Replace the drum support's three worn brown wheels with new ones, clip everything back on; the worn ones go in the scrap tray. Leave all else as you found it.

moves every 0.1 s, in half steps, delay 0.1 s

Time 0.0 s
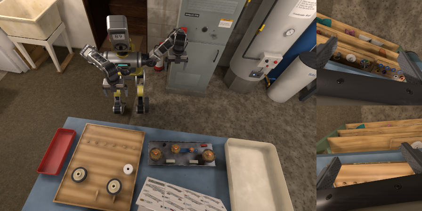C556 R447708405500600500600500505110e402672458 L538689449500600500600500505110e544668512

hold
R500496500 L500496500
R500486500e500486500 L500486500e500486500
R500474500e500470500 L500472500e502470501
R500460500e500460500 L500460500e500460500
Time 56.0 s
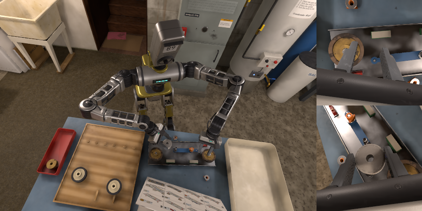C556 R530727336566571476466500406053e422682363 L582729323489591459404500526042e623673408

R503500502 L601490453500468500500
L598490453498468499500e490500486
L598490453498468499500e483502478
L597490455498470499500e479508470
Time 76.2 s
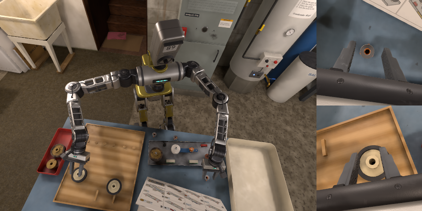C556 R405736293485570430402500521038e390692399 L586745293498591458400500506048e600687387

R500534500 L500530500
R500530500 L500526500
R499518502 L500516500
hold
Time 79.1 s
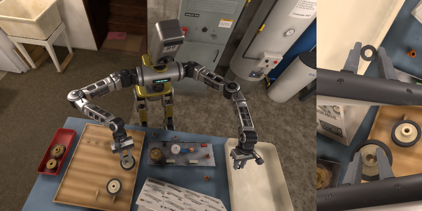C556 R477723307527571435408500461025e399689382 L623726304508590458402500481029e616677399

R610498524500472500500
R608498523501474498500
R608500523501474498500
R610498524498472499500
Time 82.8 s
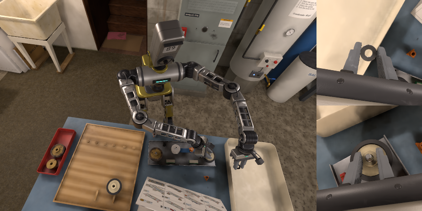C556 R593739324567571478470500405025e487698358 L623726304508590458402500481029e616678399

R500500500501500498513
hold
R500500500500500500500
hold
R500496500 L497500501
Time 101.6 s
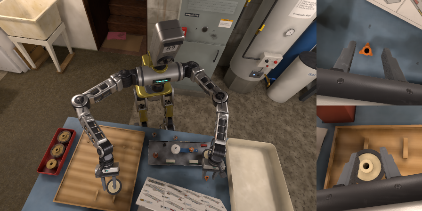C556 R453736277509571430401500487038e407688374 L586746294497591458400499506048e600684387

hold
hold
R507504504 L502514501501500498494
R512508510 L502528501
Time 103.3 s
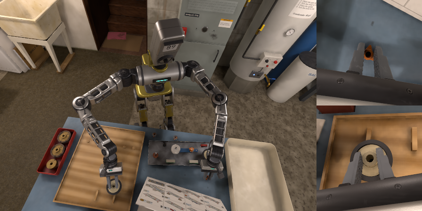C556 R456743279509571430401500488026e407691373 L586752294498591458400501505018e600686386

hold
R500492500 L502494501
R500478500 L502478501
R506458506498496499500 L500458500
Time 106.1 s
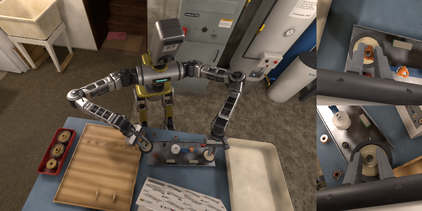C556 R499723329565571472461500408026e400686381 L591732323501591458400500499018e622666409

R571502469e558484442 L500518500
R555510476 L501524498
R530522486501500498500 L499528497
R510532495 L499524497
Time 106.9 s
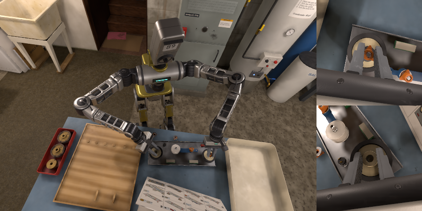C556 R513734324565570472461500408026e412687369 L591736322501590457400501499018e622668408

R499530497 L499500502
R498514499 L499498502502500501500
hold
hold
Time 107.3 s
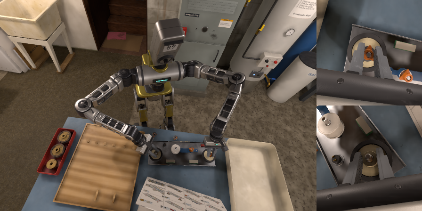C556 R513739324565570473461501408025e412690369 L591736322501590457400500499018e622668408

R500502500499500502512 L499498502502500501524
hold
hold
R500500500
R500492500 L500492500
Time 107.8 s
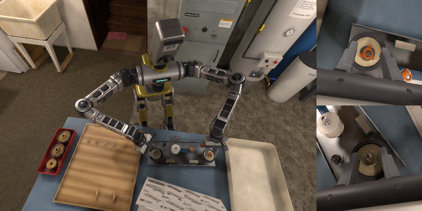C556 R513739324565571472461500408037e412690369 L591736323500591458400500499042e622667408

R500478500 L499478502
R500466504502502501500 L484476511500504500500
R499460513503504502500 L459488528500508500500
R498476534505506508500e498476503 L434502544500514500500e496480507
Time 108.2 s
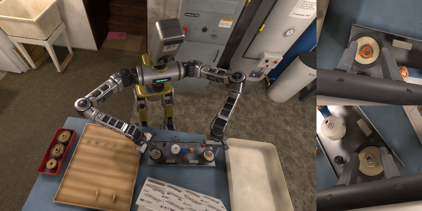C556 R513735324565571472461500408037e412689369 L590733324500591458400500500042e622666409

R494508565508510517500e499478502 L417512552500518500500
R493528586512514522500e508486495 L412520558500518500500
R493536593514516523500e516488489 L409522558500520500500
R493538593513516525500 L410522559500520500500
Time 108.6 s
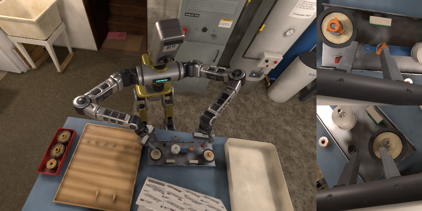C556 R512735337554579473454501411037e412684369 L573735335495591458401500512042e620662410

R493536590513514525500 L410520559500520500500
R494530574512512519500 L412520558500520500500
R496524547507508511500 L415522555502518501500
R498516522504504505500 L434524544502514501500
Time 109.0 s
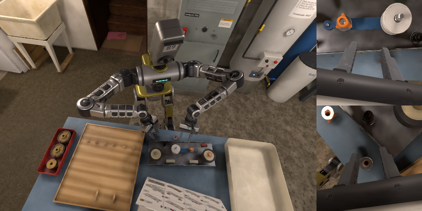C556 R510742356537589475444500417037e418683365 L553739348489590459404501527042e615661405

R500508507 L463526524500508500500e481504478
L486520508e490504486
L496510502e499504494
R500500500 Le500498500
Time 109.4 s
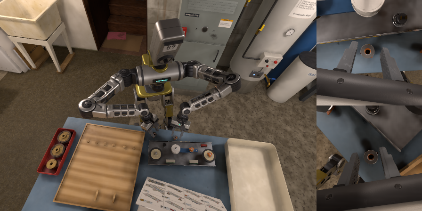C556 R510744359535591476443500418037e420683364 L543744354486591460406501534042e610662400

hold
hold
R500510500500500500505 L501512498
R501524503 L501524498
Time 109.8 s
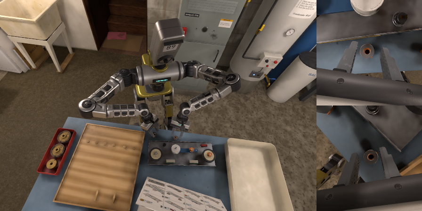C556 R510745359535591476443500418037e420683364 L543745354486591460406500534042e610661400

R501528503 L501530498502502501500
R500526500 L500526500
R500516500 L500516500
hold
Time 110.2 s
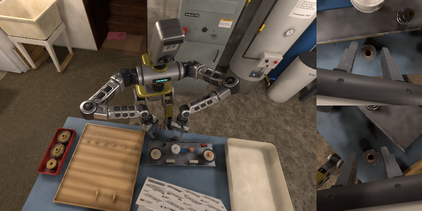C556 R510750359535591476443500418042e421687363 L543750354485591461406500535042e610665398

hold
hold
R498500499500500500475 L500498500500500500475
hold
R500500500
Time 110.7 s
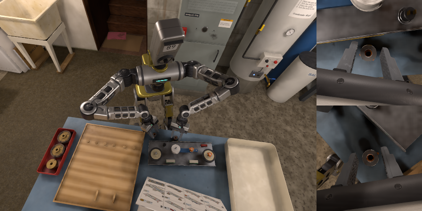C556 R510751359535591476443500418042e421687363 L543751354485591461406500535034e610666398

hold
R501490498 L500494500
R501474498 L500482500
R501456498e495470504 L501464498
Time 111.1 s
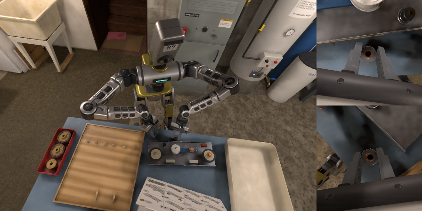C556 R510750359535591476443500418027e421687363 L543750354485591461406500535027e610665398

R499438497 L501446498
R501432479499506502500 L499438487500506500500
R502440452499512502500 L495440471500514500500e498472515
R505458425500516500500 L495454452500520500500e496490502
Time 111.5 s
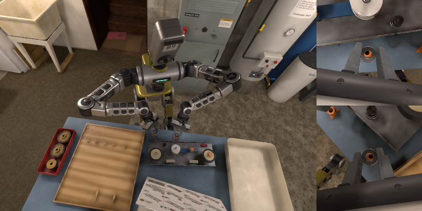C556 R510737357534591475441500419027e420680364 L543739353485591461407500536027e611660402

R506480404501518498500 L492476438500526500500e494514487
R507496396500520500500 L491494433500530500500
R505500394500522500500 L490500434499530502500
R504500411498520499500e527498487 L491500447497524501500
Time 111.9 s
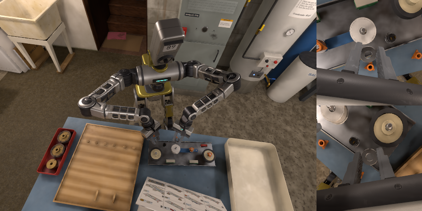C556 R511732337530591471431500428027e423678363 L541733340478591465415500553027e610662400

R503502438497514501500 L496502465498516499500
R501500468 L497502482498510499500
R500500488
hold
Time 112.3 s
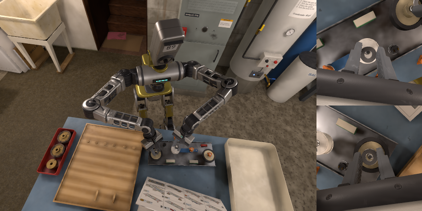C556 R512732323527591468424500436027e428678360 L540733332473591468423500564027e608667396

L500500500
hold
R501504503 L501504498
R500510504 L499510497
R500516504501502498500 L499516497
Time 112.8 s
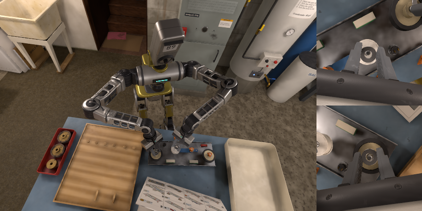C556 R512732323527591468424500435027e428678360 L540734331473591467423500564027e608667396

R500520504 L498518499
R499522502500500500500 L499518502
R500522500 L499518502
R500516500 L500512500
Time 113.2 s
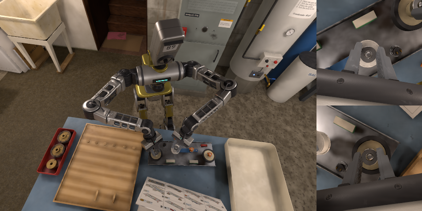C556 R512736324527591468423500436027e427680360 L540737331473591467423500564027e607668395

hold
hold
hold
R500502500500500500515 L500502500502500501515
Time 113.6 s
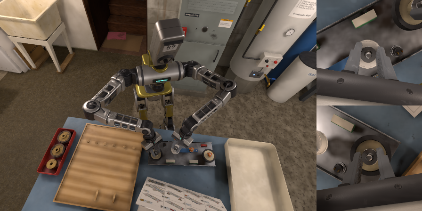C556 R512738324527591467423500436027e428681360 L540739331473590467424500564027e607669394

hold
hold
hold
R501492498 L503496499
R501478498 L503484499
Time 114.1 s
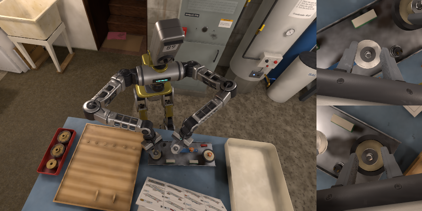C556 R512738324527591467423500436042e427681360 L540739331472591468424499564042e607669394

R500470507 L501474506498498499500
R497470519500498500500 L500472519498496499500
R498486541500494500500 L503484540500492500500
R497512569500490500500 L510504563500486500500e520470529
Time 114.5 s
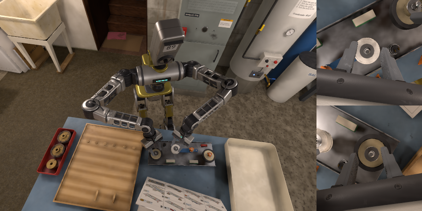C556 R512733326528590468424500436042e427679361 L540734333473591467423500563042e608667396

R496530585500488500500 L512520578500484500500e521472530
R494536591500486500500 L510524582502484501500e521480527
R494536591502486501500 L509528567502486501500
R495534587502488501500 L507532542500490500500
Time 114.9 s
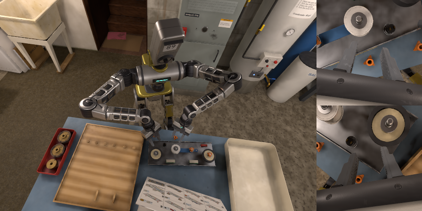C556 R511738343530590470430500429042e422680363 L542737349477590464416500554042e613661403

R496528571500490500500e500510500 L502532520
R497522543500494500500e498504499 L500532507
R499514521 L501522503
R500508507502498501500
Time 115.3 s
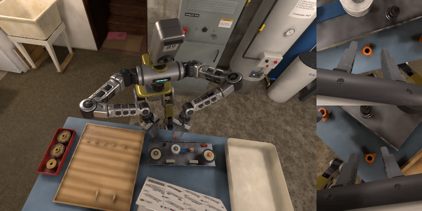C556 R510744358532590472435500424042e422682363 L543744355478590463414500550042e614663402

L500502500
R500500500
hold
R500508500 L500508500
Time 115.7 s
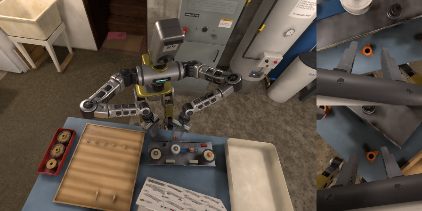C556 R510745359532591473436500424042e422683363 L543745355478590463414500550042e614663402

R500522500 L500520500
R500530500 L500530500501498498500
R500530500 L501532498
R500524500 L500524500500500500500
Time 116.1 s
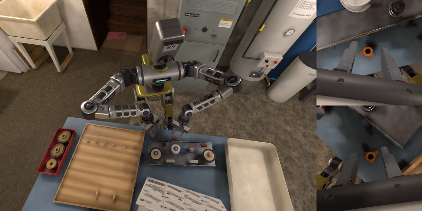C556 R510749359532591473436500423042e422685362 L543749355479591463413500550042e613666400

L500510500
R500502500
hold
hold
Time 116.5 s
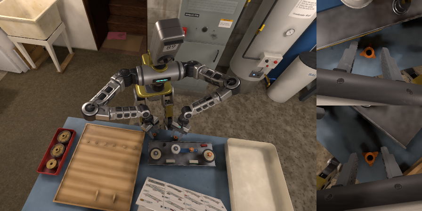C556 R510752359532591473436500423042e423687362 L543752355479591463413500550042e613668399

R500500500500500500460 L500500500500500500460
R500500500500500500460 L500500500500500500460
R500500500500500500470 L500500500500500500473
hold
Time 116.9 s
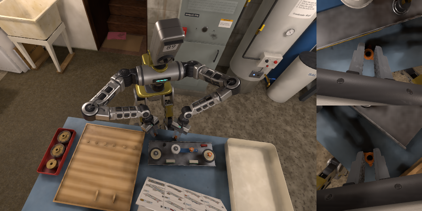C556 R510752359532591473436500423017e423687362 L543752355479591463413500550018e613668399

R500492500 L500490500
R500480500 L500474500e499478509
R500464500 L498454499
R500446500 L499436497
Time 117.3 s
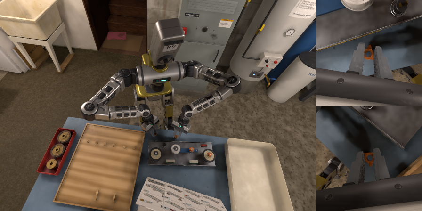C556 R510749359532591473436500423017e422686362 L543748355479591463413500550018e613666400

R500436493e492460509 L498430480500504500500
R502434482500502500500e492460509 L496436455500510500500
R503444462500506500500e498472506 L493454429500516500500
R504462434500510500500e502486501 L488480410500520500500
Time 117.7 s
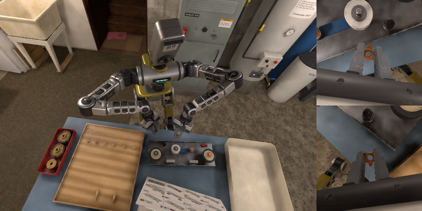C556 R510735356532591472435500424017e421678364 L543734348477591464416500554018e613660404

R506480416500512500500e509492496 L490496415500518500500
R505492406500512500500 L492500438500512500500
R507498407498512499500 L496500465499508502500
R504500411498514499500
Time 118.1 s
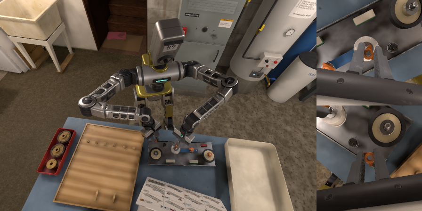C556 R511731337529591470428500430017e423676363 L540732332473591468423499564018e608665397

R504500427498512499500 L499500497498500499500
R503500450 L500500500
R501500472499504502500
hold
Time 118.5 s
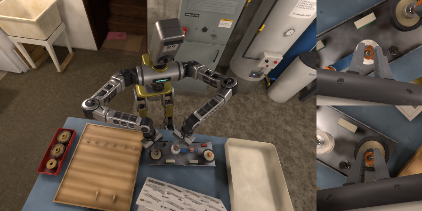C556 R512731323528591468424500435017e427678361 L540732331473591468423500564018e607666396

hold
R500500500
hold
R502502501
R500506504
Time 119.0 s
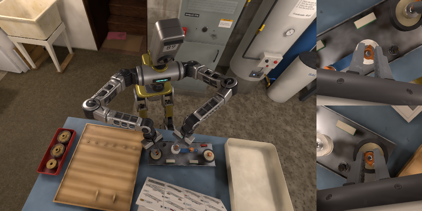C556 R512731323527591468423500436017e428678360 L540733331473591468423500564018e607666396

R500510504
R501516503501500498500
R502522501
R501526498
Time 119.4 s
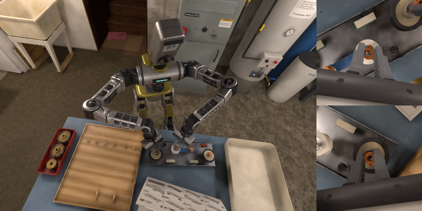C556 R512733324527591468423500436017e428679360 L540733331473591468423500564018e607666396

R502524497
R502526497
L499504497
R501518498 L497510498
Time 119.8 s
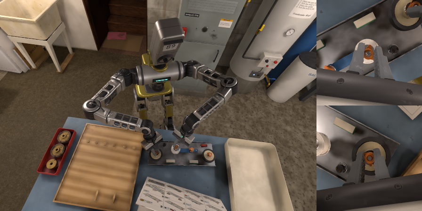C556 R512736323528590467423500436017e428680360 L540732332473591467423500564018e607666396

R501510498e503496499 L498514499
R500502500e502490501 L500518500
R500498500e499492502 L501522498
Re500498500 L499524497
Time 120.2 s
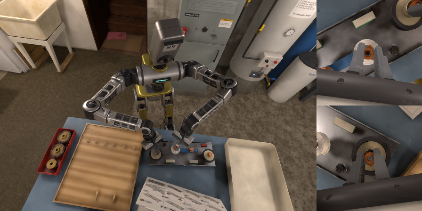C556 R512736323528590468423500436017e428679360 L540735332473591468423500564018e607667395

L498522496
L497528498
hold
L500518500
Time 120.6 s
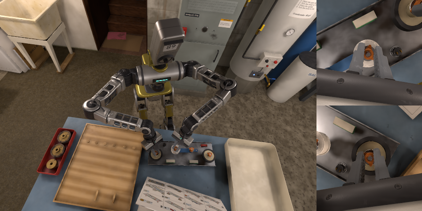C556 R512736323527591467423500436017e428679360 L540737331473590467423500564018e607668395

L501510503
L502502504
L502498504
hold
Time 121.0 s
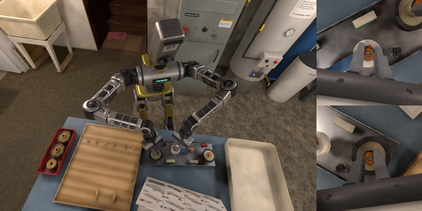C556 R512736323527591468423500436017e428679360 L540737331473590467423500564018e607668395

hold
hold
L500498500500500500500
R500498500500500500525 L500498500500500500524
hold
